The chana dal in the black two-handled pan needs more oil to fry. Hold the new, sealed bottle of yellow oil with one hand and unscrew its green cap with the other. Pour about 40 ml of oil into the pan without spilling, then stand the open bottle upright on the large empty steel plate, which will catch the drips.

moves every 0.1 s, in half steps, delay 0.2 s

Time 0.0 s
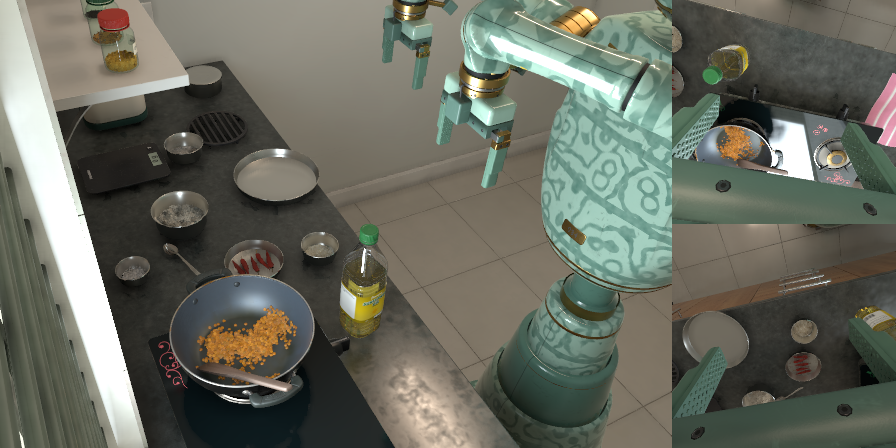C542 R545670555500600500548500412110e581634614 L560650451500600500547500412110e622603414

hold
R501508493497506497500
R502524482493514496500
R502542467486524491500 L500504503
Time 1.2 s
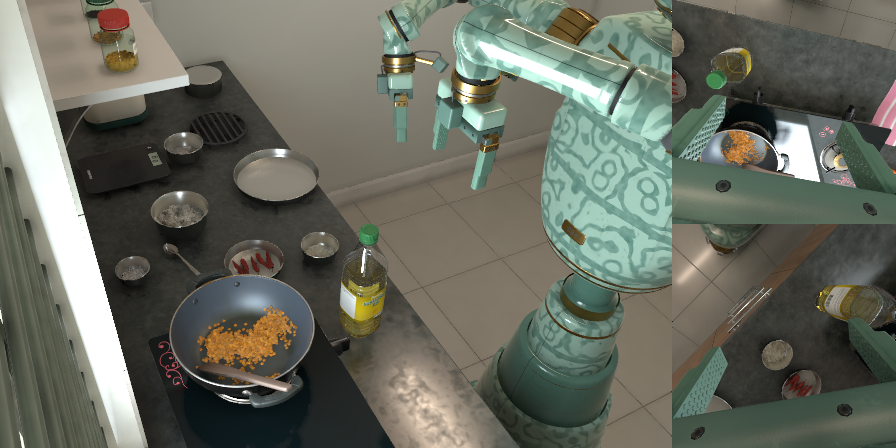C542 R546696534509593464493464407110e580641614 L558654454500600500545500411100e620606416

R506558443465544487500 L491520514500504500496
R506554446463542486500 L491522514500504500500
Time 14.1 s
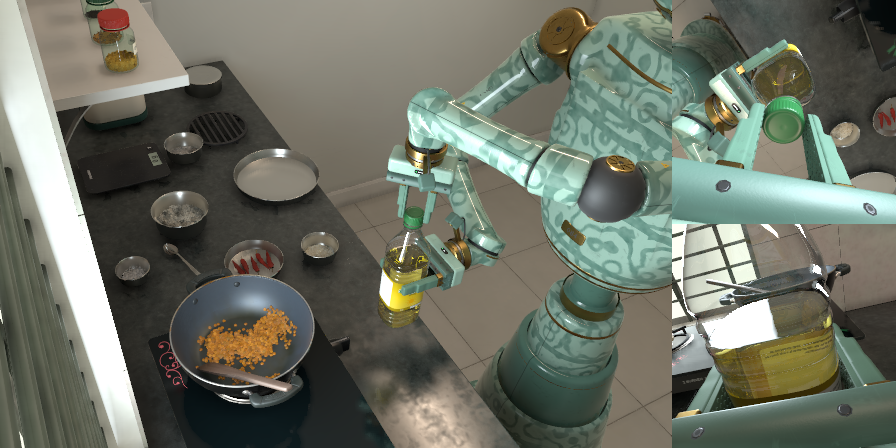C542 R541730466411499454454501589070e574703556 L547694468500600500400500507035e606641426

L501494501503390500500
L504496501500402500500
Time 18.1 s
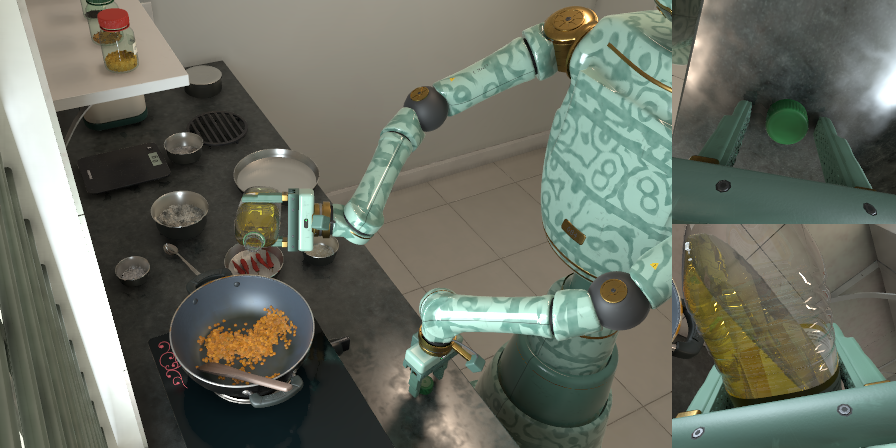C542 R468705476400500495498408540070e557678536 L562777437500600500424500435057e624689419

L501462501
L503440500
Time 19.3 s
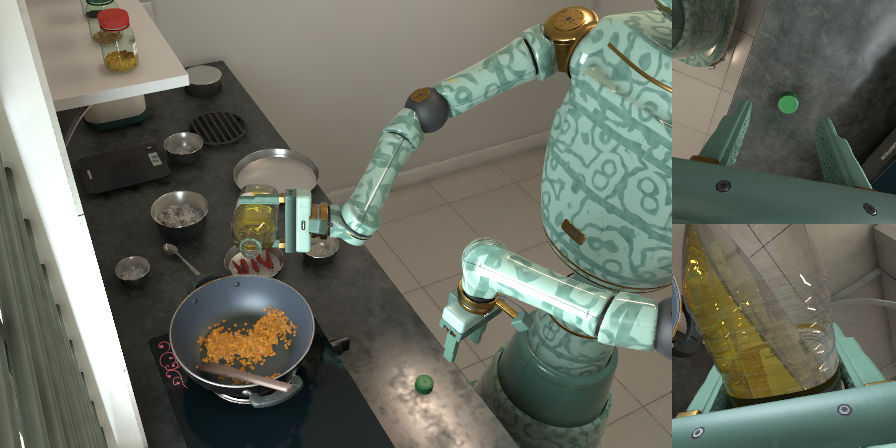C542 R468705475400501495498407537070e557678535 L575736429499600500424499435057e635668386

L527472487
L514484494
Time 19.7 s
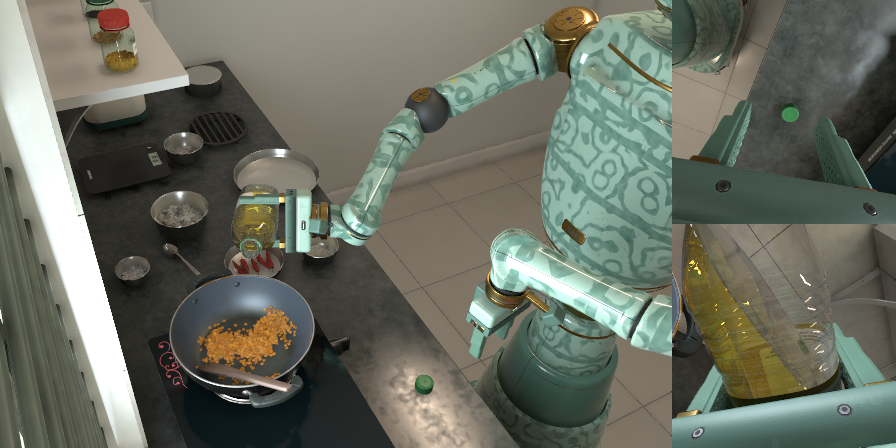C542 R468705475400501495497407537070e557678535 L582728425500600500424500435057e639664381

R501494501501500501500
hold
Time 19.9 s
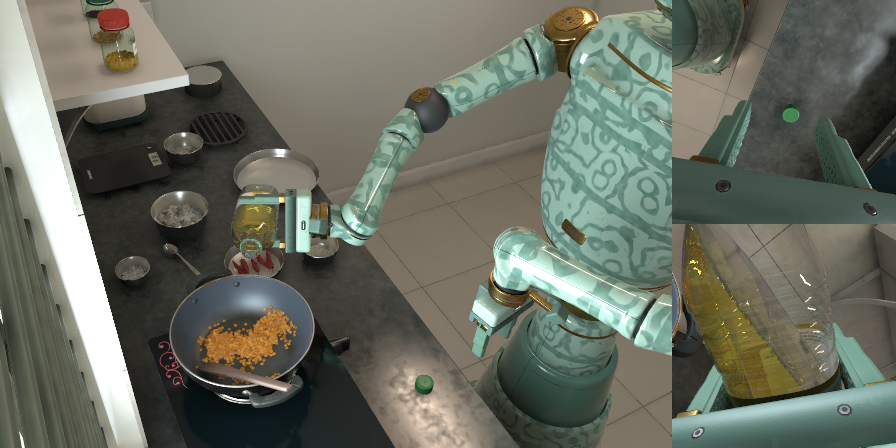C542 R468706475400501495497407537070e557678535 L582728425500600500424500435057e639664381

R503496500503500500500
R503496500508500500500
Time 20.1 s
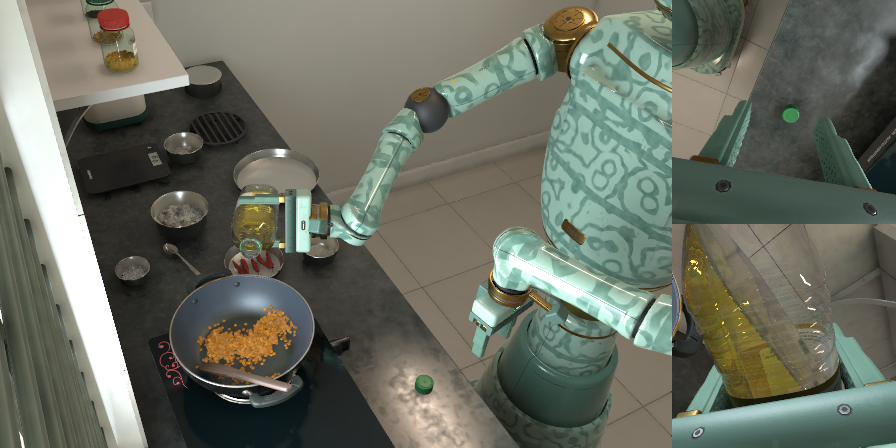C542 R468705475400500495498407537070e557678535 L582728425500600500424500435057e639664382

R503494500513500502500e496492499
R503494500517500503500
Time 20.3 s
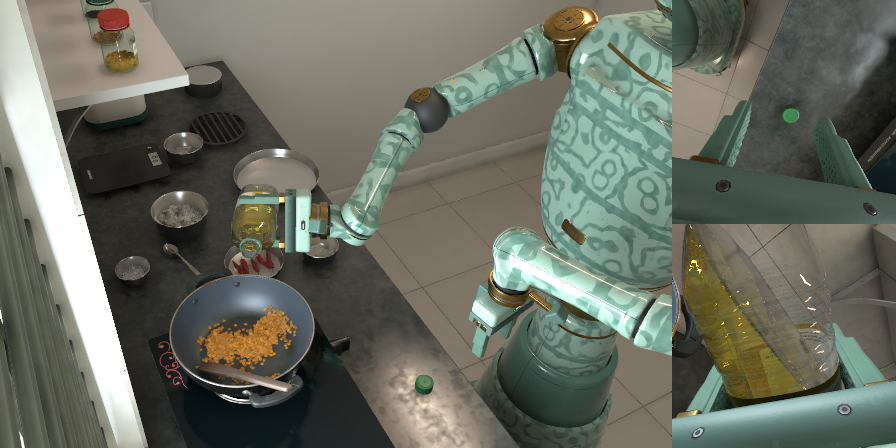C542 R468706475400501495498407536070e557678535 L582728425500600500424500435057e639664382

R501494501521500502500
R503496500521500502500
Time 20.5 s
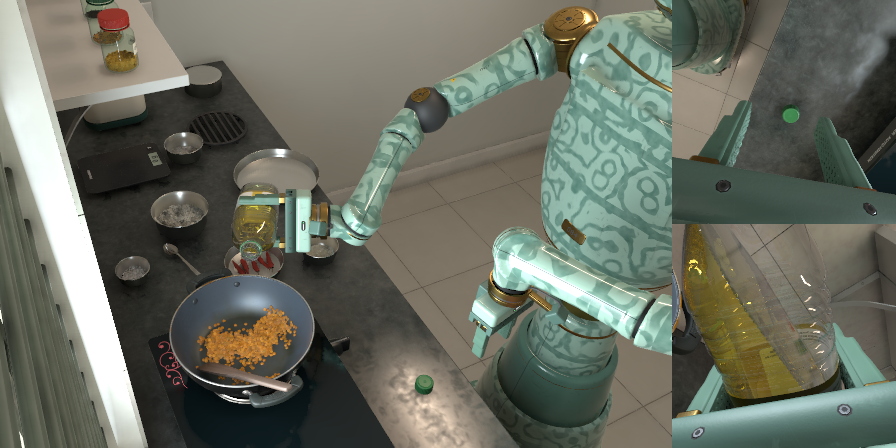C542 R468705475400500495498405531070e557678535 L582728425500600500424500435057e639664382

R503496500518500502500
R503496500517500500500
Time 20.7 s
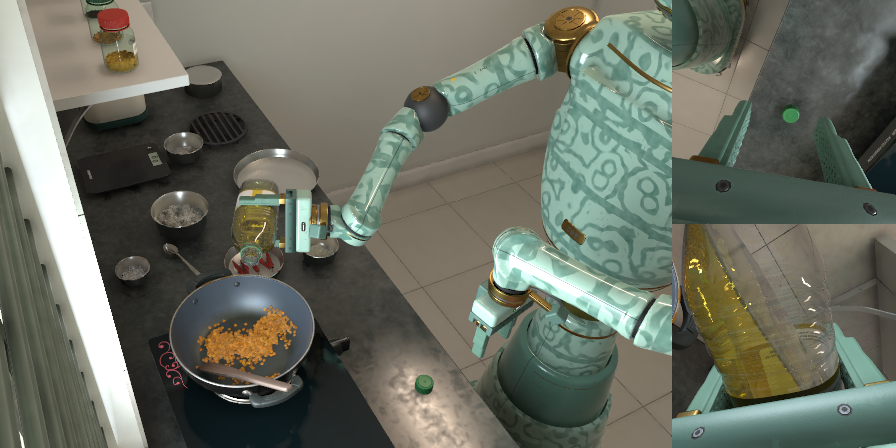C542 R468705475400500495499403525070e557677535 L582728425500600500424500435057e639664382

R501494501516500502500
R501494501513500502500
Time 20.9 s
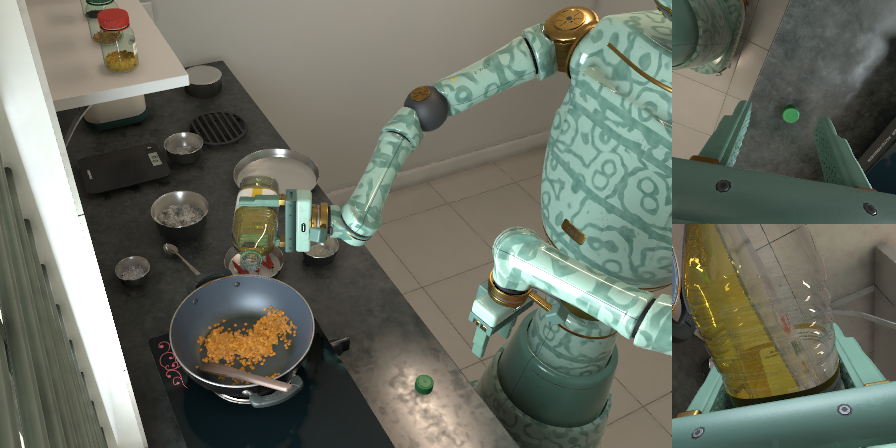C542 R468706475400500495499401517070e557677535 L582728425500600500424500435057e639664382

hold
R503496500503500500500
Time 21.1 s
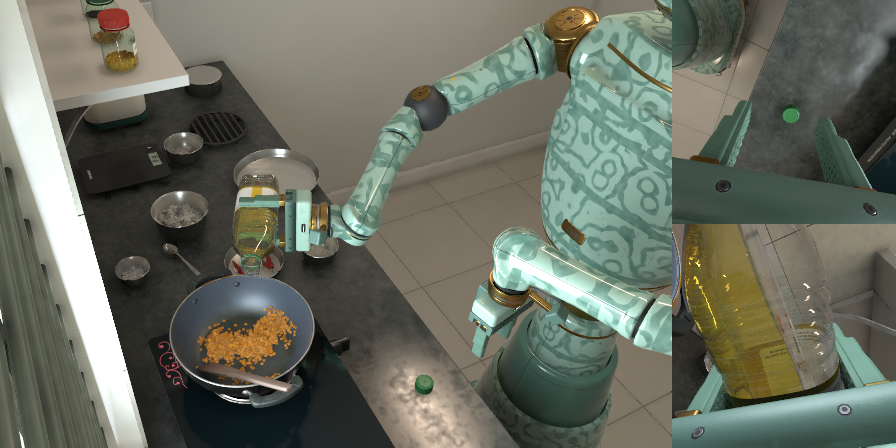C542 R468705475400500495499401513070e557677535 L582728425500600500424500435057e639664382

hold
hold
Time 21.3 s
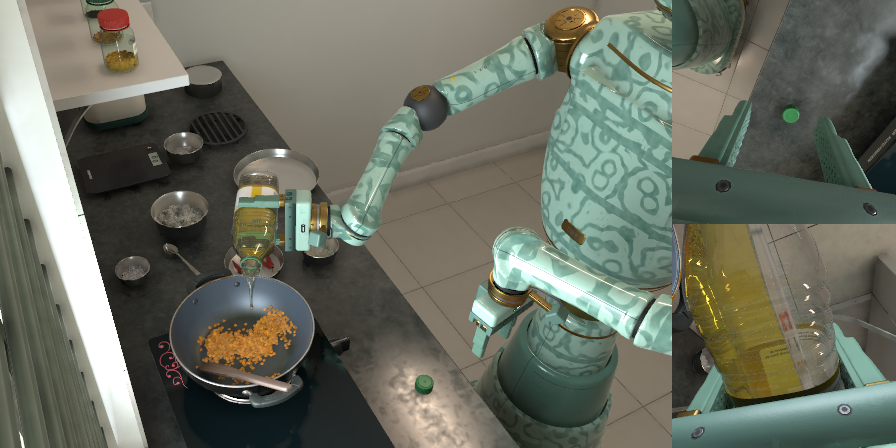C542 R468705475400500495499401510070e557677535 L582728425500600500424500435057e639664382

hold
hold
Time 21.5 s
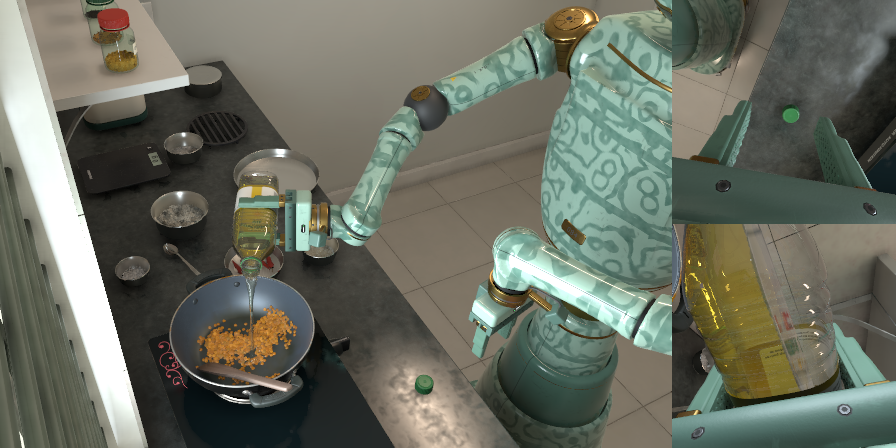C542 R468706475400500495499401510070e557677535 L582728425500600500424500435057e639664382

hold
hold
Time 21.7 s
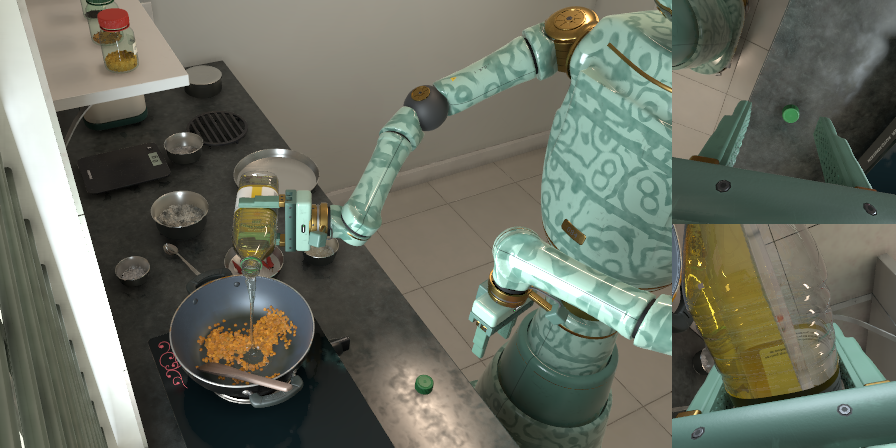C542 R468706475400500495499401510070e557677535 L582728425500600500424500435057e639664382

hold
R503494500494500500500
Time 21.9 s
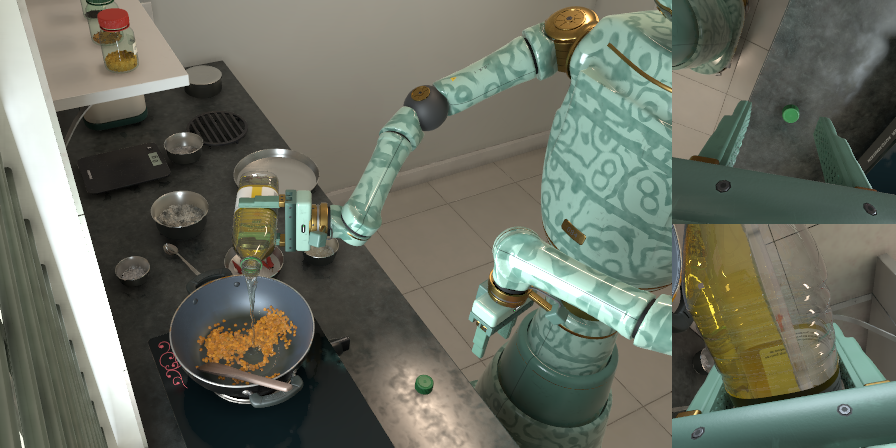C542 R468706475400500495499401510070e557677535 L582728425500600500424500435057e639664382

R503494500486500500500
R501496501482500498500
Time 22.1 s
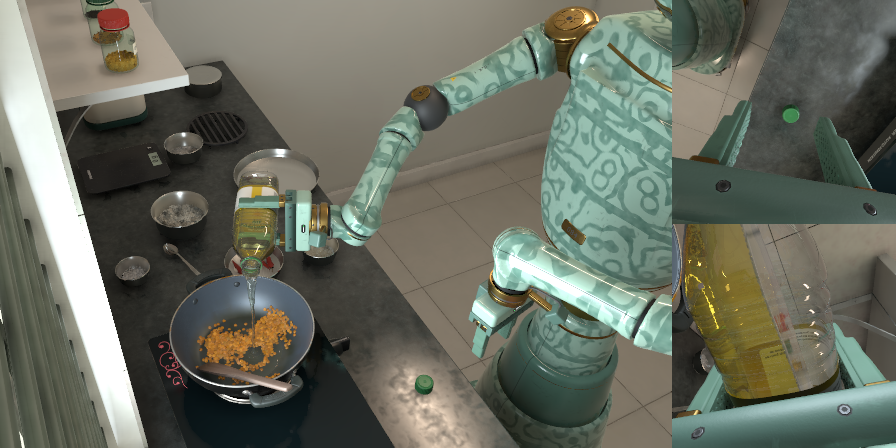C542 R468706475400500495499401510070e557677535 L582728425500600500424500435057e639664382

R501496501479500498500e499500501
R501496501477500500500
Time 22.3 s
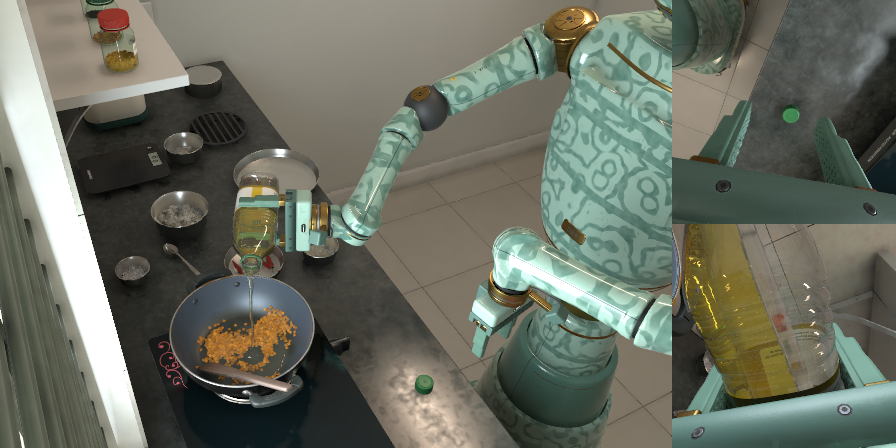C542 R468705475400500495499401515070e557677535 L582728425500600500424500435057e639664382

R503496500477500500500
R503496500484500498500
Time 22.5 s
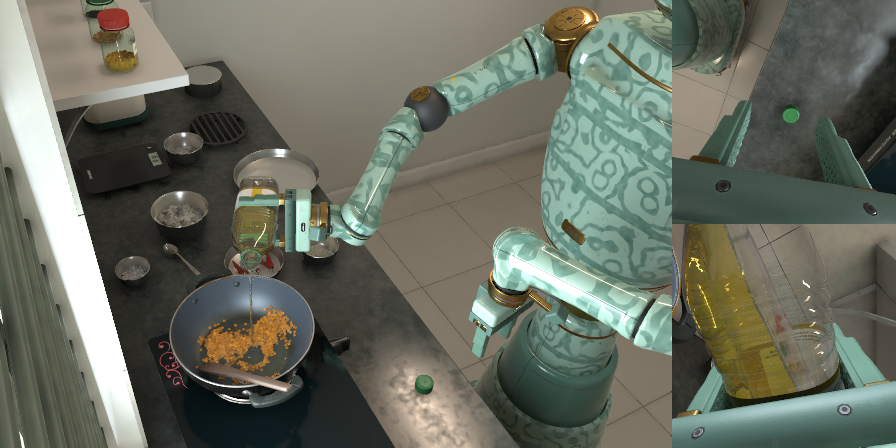C542 R468705475400501495498403526070e557678535 L582728425500600500424500435057e639664382

R503494500494500500500
hold
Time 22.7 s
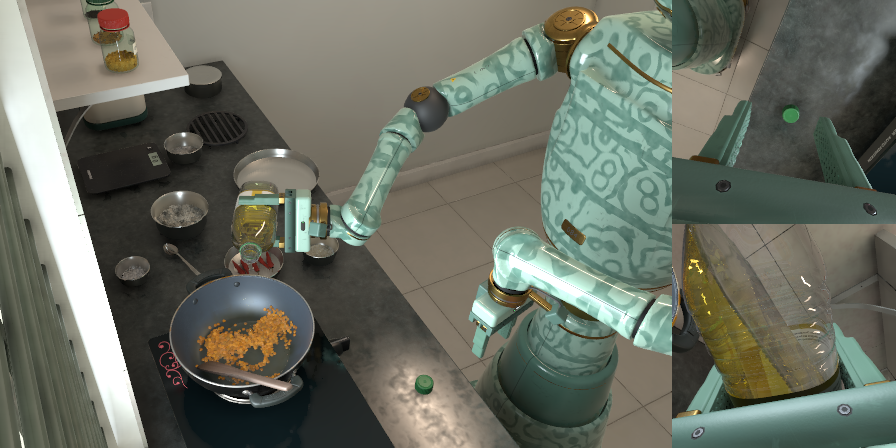C542 R468706475400500495498406534070e557678535 L582728425500600500424500435057e639664382

hold
hold
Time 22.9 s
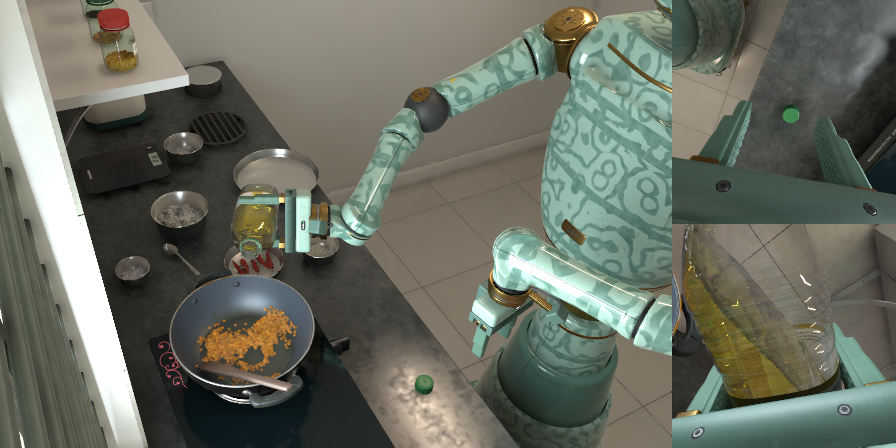C542 R468705475400500495498407536070e557678535 L582728425500600500424500435057e639664382

R503496500500500500500
hold
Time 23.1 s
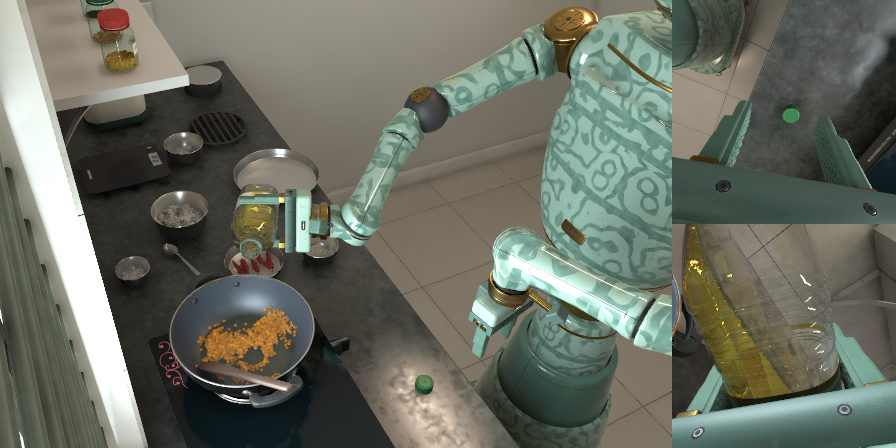C542 R468705475400500495498407536070e557678535 L582728425500600500424500435057e639664382

hold
hold
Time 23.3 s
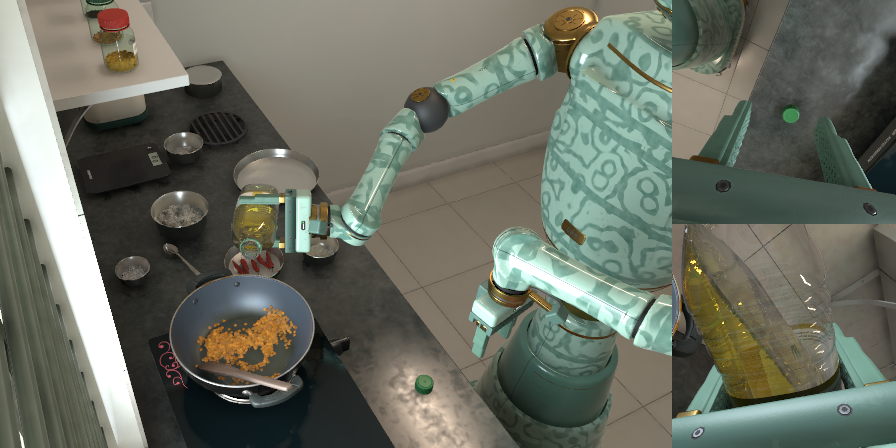C542 R468706475400500495498407537070e557678535 L582728425500600500424500435057e639664382

R501494501
hold
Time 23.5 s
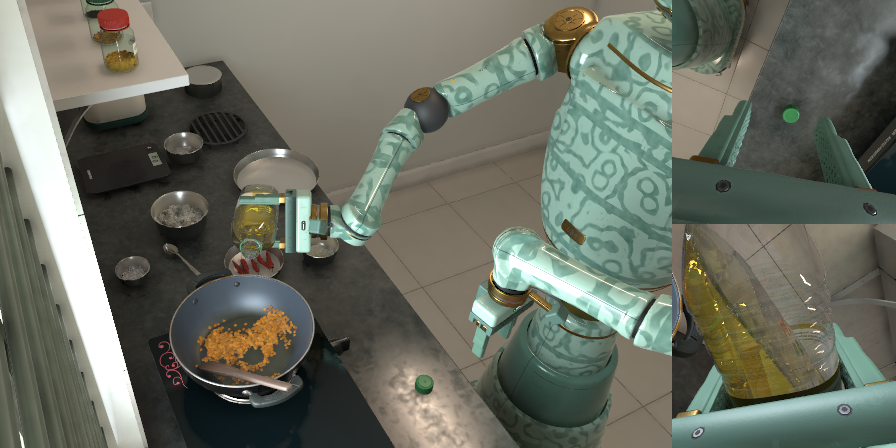C542 R468706475400501495498407537070e557678535 L582728425500600500424500435057e639664382

hold
hold
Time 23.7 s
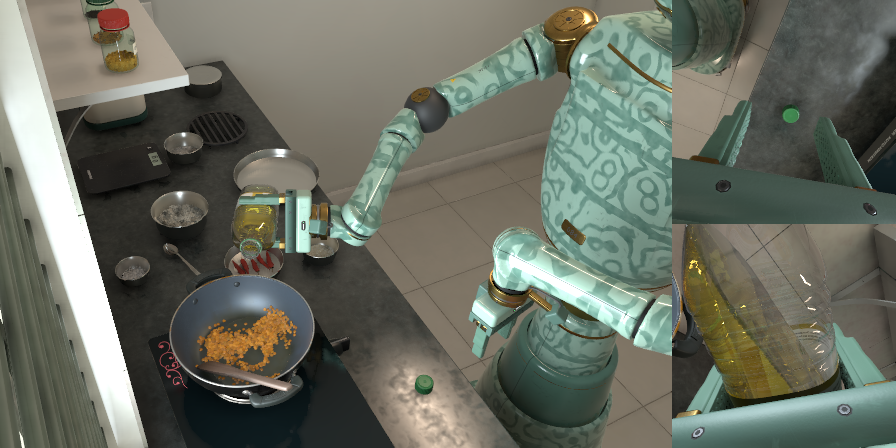C542 R468705475400500495498407537070e557678535 L582728425500600500424500435057e639664382

hold
hold
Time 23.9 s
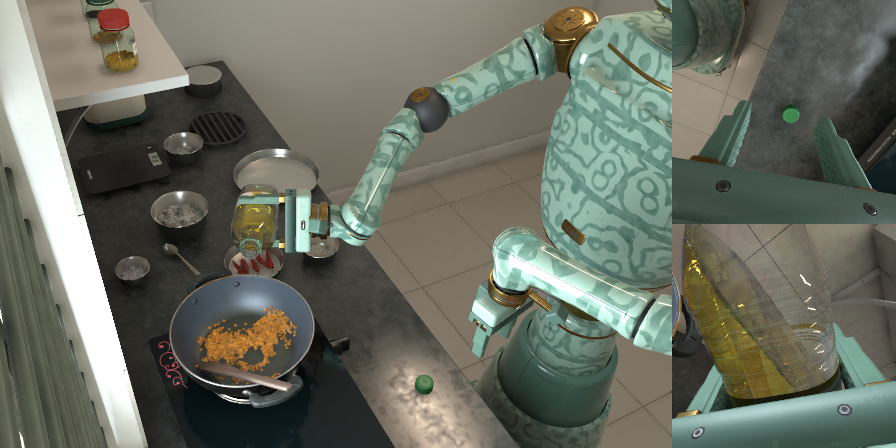C542 R468705475400501495498407537070e557678536 L582728425500600500424500435057e639664382

hold
hold
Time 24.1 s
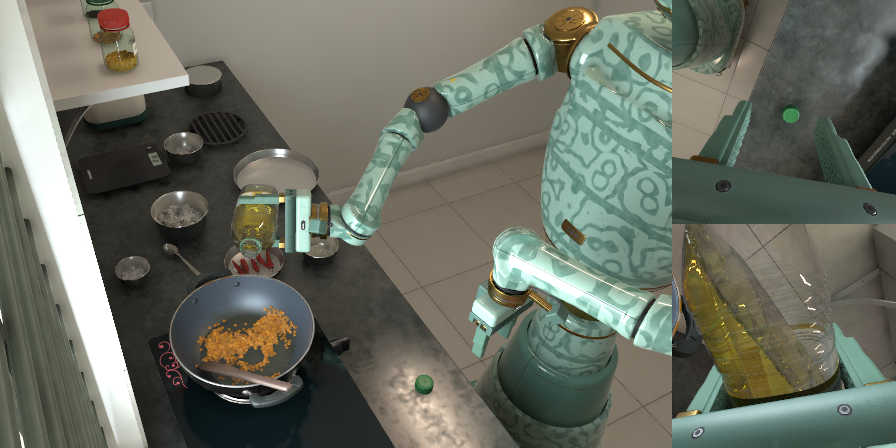C542 R468705475400500495498407537070e557678536 L582728425500600500424500435057e639664382

hold
hold
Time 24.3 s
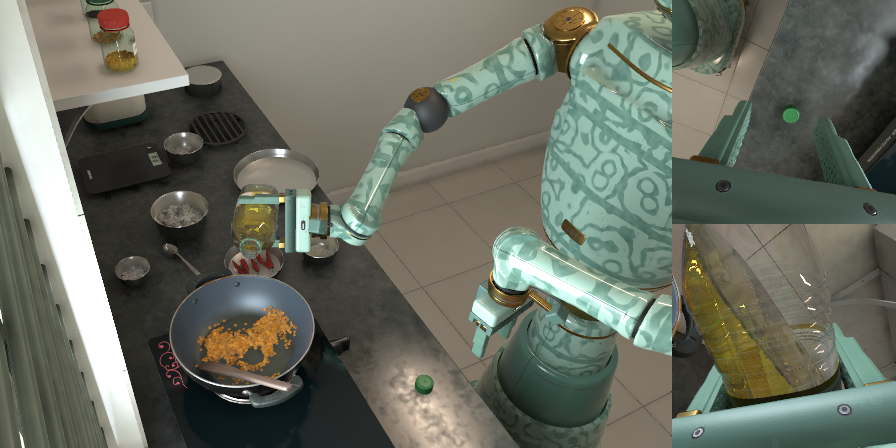C542 R468705475400500495498407537070e557678536 L582728425500600500424500435057e639664382

hold
hold
